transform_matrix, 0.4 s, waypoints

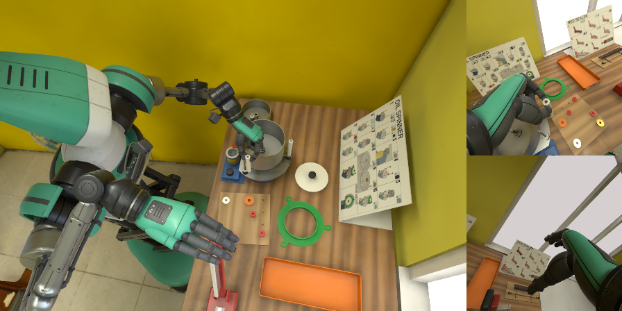R 452 -219 571, 49 -9 -87, 85 -15 50, 96, tips 15 -12 123, 21 106 124, 4 106 125, -13 107 122, -28 104 102. L 454 112 295, -3 -42 -90, -99 10 -1, 3, tips 15 -34 124, 16 -59 125, 7 -45 63, -11 -42 56, -22 -41 51. Base. Camera 574 -343 1129, -18 47 -86, 97 22 -8
right matrix: 0.173 0.853 0.492 0.452 0.985 -0.149 -0.089 -0.219 -0.003 0.500 -0.866 0.571; gripper: 0.096; thumb: 0.015 -0.012 0.123; index: 0.021 0.106 0.124; middle: 0.004 0.106 0.125; ring: -0.013 0.107 0.122; little: -0.028 0.104 0.102
left matrix: -0.097 -0.995 -0.030 0.454 -0.900 0.100 -0.425 0.112 0.426 -0.015 -0.905 0.295; gripper: 0.003; thumb: 0.015 -0.034 0.124; index: 0.016 -0.059 0.125; middle: 0.007 -0.045 0.063; ring: -0.011 -0.042 0.056; little: -0.022 -0.041 0.051
base: 0.000 0.000 0.000

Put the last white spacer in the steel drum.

right matrix: 0.174 0.853 0.492 0.452 0.985 -0.149 -0.090 -0.218 -0.003 0.500 -0.866 0.571
left matrix: -0.205 -0.975 -0.087 0.428 -0.881 0.222 -0.417 0.157 0.426 -0.009 -0.905 0.324; gripper: 0.001; thumb: 0.016 -0.044 0.121; index: 0.017 -0.049 0.122; little: -0.021 -0.041 0.051
